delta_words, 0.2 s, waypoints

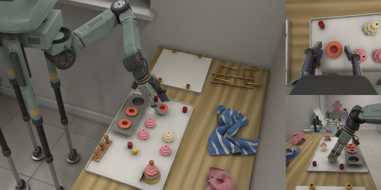R 87 1066 1096, 50 86 -15, -40 7 -92, 67. Camera 1940, 0 68 74, 100 0 0

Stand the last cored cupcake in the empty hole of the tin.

R right 2 up 5 tipaway 2 ccw 3 tipleft 8
